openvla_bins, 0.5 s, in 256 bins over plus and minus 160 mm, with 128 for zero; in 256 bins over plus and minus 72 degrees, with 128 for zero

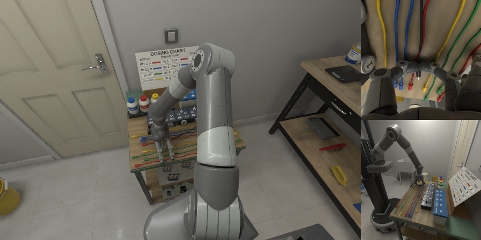R -119 139 1037, -7 66 75, 40 71 -58, 0, tips 0 -17 157, 30 121 160, 0 5 160, -30 121 160. Base. Head -28 50. Camera 1665, 0 -64 -77

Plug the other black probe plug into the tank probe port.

128 128 128 128 128 128 0 128 131 127 128 122 132 128 125 126 128 120 133 128 128 128 128 128
